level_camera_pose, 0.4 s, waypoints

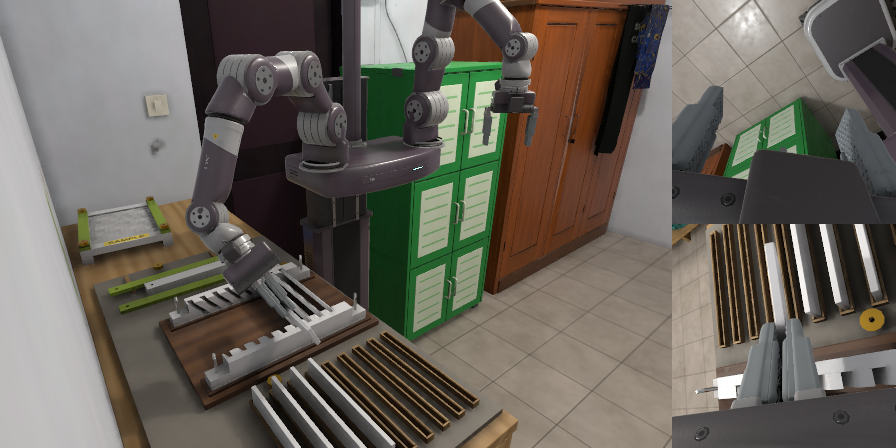R -103 443 643, 64 69 -34, -73 42 -53, 7. L 440 238 1083, 0 100 0, -99 0 16, 94. Base. Camera 592, -1 39 92, 100 2 0
R474611411564569466427542447007 L610559521500600500401500516094 B500500500

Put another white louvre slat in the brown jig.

R452615429578559477438564455000
